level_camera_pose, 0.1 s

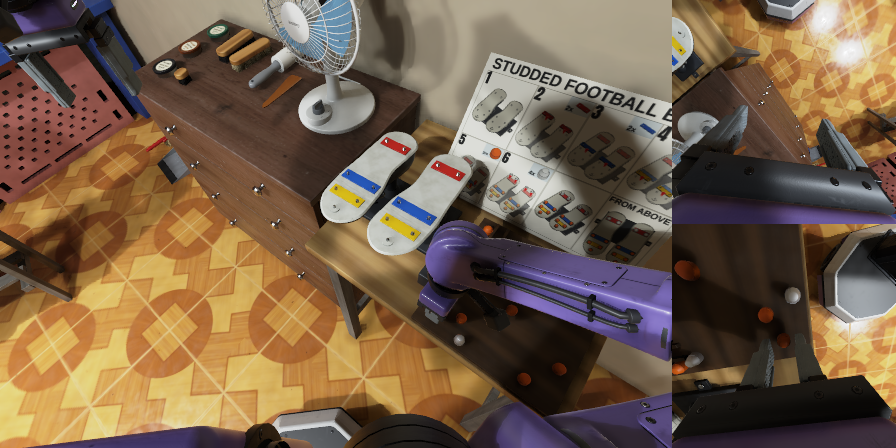R 113 643 227, 0 100 0, -65 0 -76, 31. L -383 264 442, 0 100 0, -100 0 -10, 94. Base. Camera 681, -10 83 55, 99 13 0
R528661307500600500435500424031 L404566360500600500400500490094 B500500500

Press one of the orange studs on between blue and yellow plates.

R528664307500600500435500424031
